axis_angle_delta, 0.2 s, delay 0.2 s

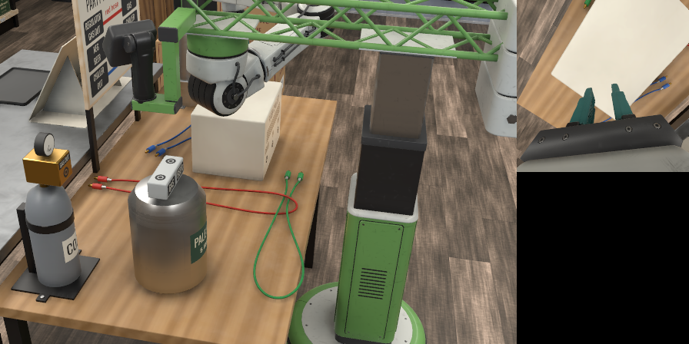R 374 -476 280, -15 16 -98, 68 73 1, 33. Base. Camera -3 1374 1016, 14 -85 -52, -98 -18 3

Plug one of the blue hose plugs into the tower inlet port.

position: 8.8 4.8 0.8; rotation: 0.24 0.14 -0.96 18.3
base: 0.0 0.0 0.0
